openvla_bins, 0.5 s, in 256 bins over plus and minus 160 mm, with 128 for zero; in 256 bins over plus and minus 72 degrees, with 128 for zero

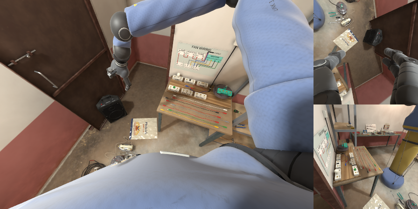R -249 -155 697, -36 33 87, -72 -69 -3, 109, tips 0 -70 177, 15 61 178, -15 61 178. Base. Camera 1735, 0 -53 -85

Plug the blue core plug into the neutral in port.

185 125 223 132 130 185 120 128 139 127 128 113 118 128 113 118 128 128 128
